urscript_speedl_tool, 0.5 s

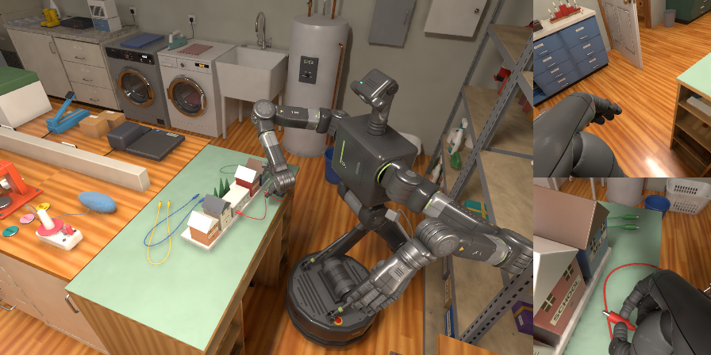R 27 966 1066, -50 86 6, 47 21 86, 0, tips 18 36 106, 18 56 108, 7 45 63, -10 43 55, -22 42 51. L 267 733 464, -32 91 26, 64 0 77, 96, tips 15 12 123, 21 -106 124, 4 -106 125, -13 -107 122, -28 -104 102. Base. Camera 1865, 1 63 78, 100 -2 0

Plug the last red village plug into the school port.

speedl(in_tool([0.038, -0.004, 0.023, 0.00, 0.00, 0.00]), a=5) # right
rq_move(255) # right
set_thumb([0.000, 0.000, 0.000]) # right
set_index([0.000, 0.000, 0.000]) # right
set_middle([0.000, 0.000, 0.000]) # right
set_ring([0.000, 0.000, 0.000]) # right
set_little([0.000, 0.000, 0.000]) # right
speedl(in_tool([0.000, 0.000, 0.000, 0.00, 0.00, 0.00]), a=5) # left
rq_move(0) # left
set_thumb([0.000, 0.000, 0.000]) # left
set_index([0.000, 0.000, 0.000]) # left
set_middle([0.000, 0.000, 0.000]) # left
set_ring([0.000, 0.000, 0.000]) # left
set_little([0.000, 0.000, 0.000]) # left
set_base([0.000, 0.000, 0.000])
